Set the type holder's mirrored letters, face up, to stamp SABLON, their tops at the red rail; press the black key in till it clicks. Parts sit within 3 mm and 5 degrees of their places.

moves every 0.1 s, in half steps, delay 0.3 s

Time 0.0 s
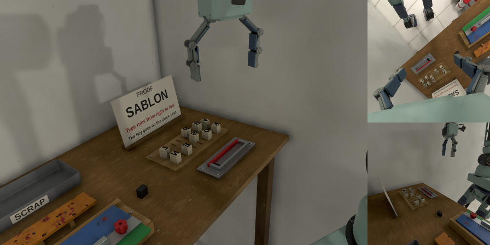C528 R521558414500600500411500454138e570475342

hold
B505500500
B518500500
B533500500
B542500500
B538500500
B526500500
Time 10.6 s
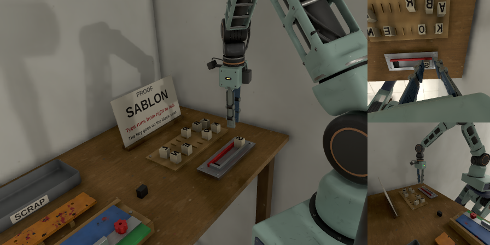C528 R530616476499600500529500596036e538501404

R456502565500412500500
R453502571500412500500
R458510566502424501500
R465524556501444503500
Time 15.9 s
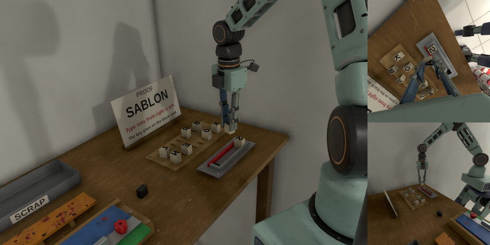C528 R530616463500600501565500424027e571495404

R501530494
hold
R500504500
hold
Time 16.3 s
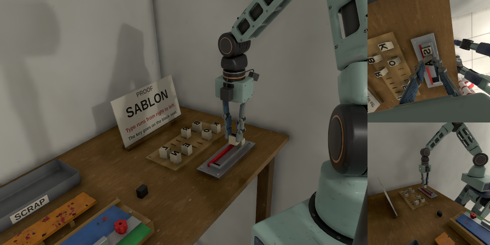C528 R532624459500600500578500437027e573497407

hold
R505504504
R508508506503500499500
R507510503
R504510502
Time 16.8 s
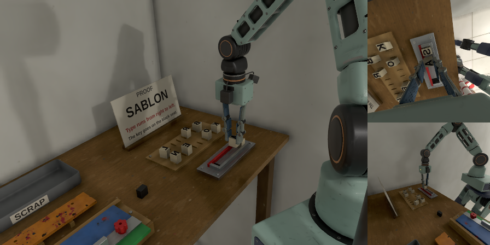C528 R532625460500600500578500437027e573498407

R502514501
R501514503
R501512503
R502510501
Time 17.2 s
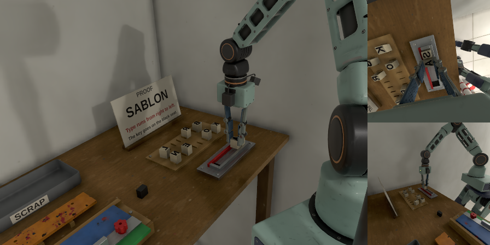C528 R533627460500600501578500437027e573499408

hold
hold
R500502500500500500510
R500502500500500500509
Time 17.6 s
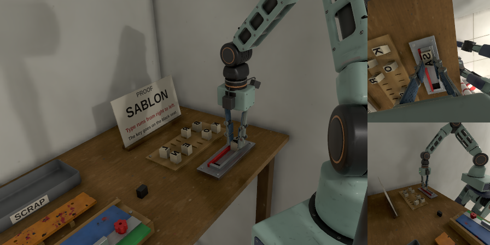C528 R533629461500600501578500437027e573500409

hold
hold
R500496500
R500482500
R498464504
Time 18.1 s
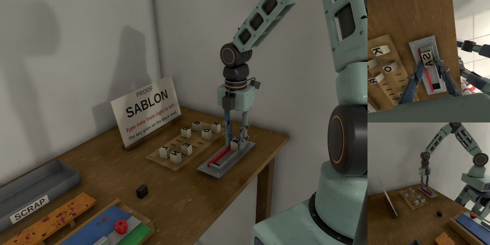C528 R533629461500600501578500437036e572500409

R489442515
R477432531
R455456554498502499500
R437486577498504499500
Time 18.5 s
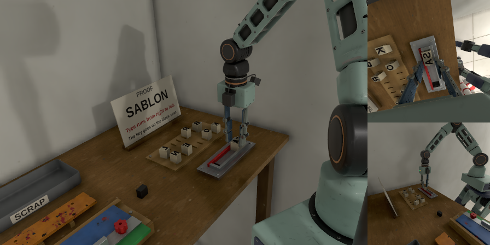C528 R533624461500600501578500437036e573497406

R430502588500504500500
R428502588500504500500
R430502587502506501500
R433506586
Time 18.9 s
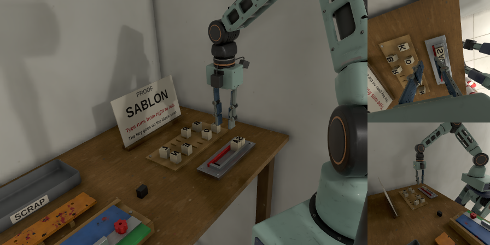C528 R522616475500600500577500436036e566505414

R445518569502502501500
R459530549503502499500
R478534527503502499500
R493528510
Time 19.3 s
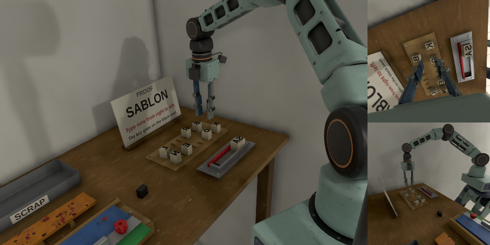C528 R507616493500600499575500434036e554522425

R501516503
hold
hold
hold
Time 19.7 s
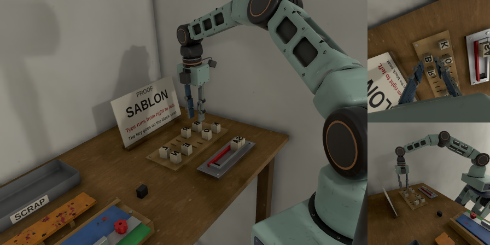C528 R503623498500600500574500433036e550529428

R498510499
R498522499500498500500
R499528497
R501526498
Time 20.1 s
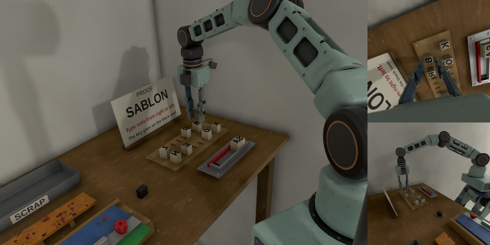C528 R503623498500600500574500433036e550529428

R500520500
R499512502
R499506502
R500502500
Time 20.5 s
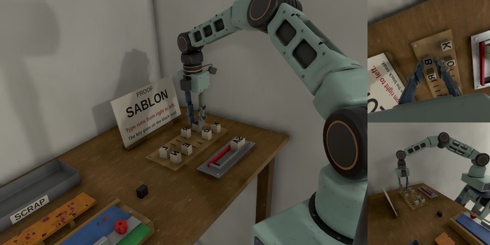C528 R503629498500600500575500433036e550531429

hold
R500500500499500502464
hold
R500500500500500500500
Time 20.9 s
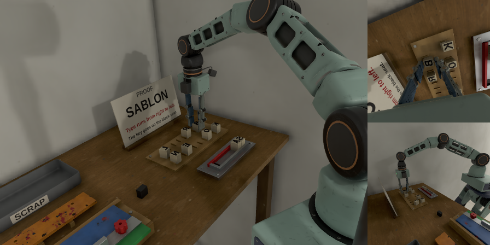C528 R503630498500600500575500433036e550532429

hold
hold
hold
hold
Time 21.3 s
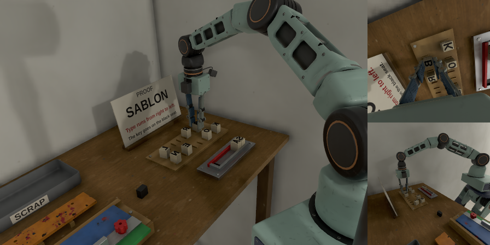C528 R503630498500600500575500434027e550532429

hold
R502484501
R503466499
R505440494
R510426483
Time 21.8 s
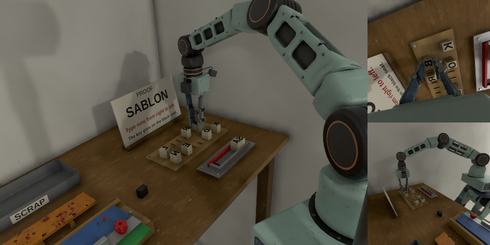C528 R503630498500600500575500434027e550531429

R526446455500498500500
R544476426e556420460
R552494414498496499500
R552496412
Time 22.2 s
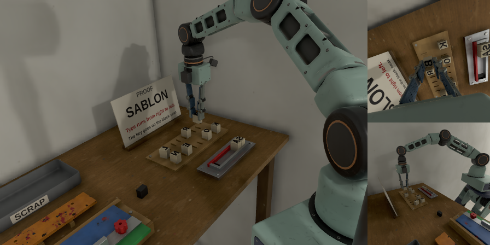C528 R505617495500600501575501434027e554519424

R552500414497496501500
R554500413
R554500413498496499500
R550506417
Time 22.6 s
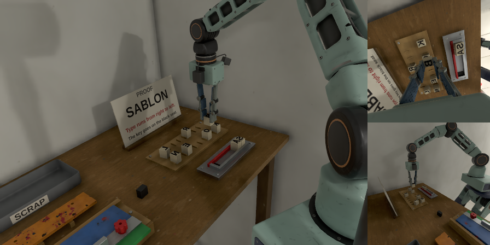C528 R516615476500600501576501435027e566503413

R535526439
R520544467
R508542488
R502528496498498499500
